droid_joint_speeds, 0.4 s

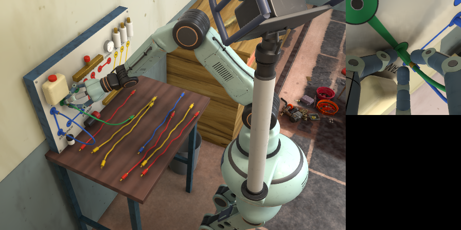R joints -8 33 101 -51 -40 -82, 671 219 1068, 72 60 -34, -69 62 -36, 19, tips 0 -18 147, 15 11 146, -14 8 146. Torso joints 289. Base. Camera -133 911 1948, 32 -64 -70, -89 -45 1

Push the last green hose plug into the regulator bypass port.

[0.00, -0.06, 0.10, 0.03, -0.03, -0.04, 0.86, 0.000, 0.000, 0.000, -0.004, 0.000, -0.001, 0.010, -0.002, 0.002, 0.000, 0.000, 0.000, -0.001]
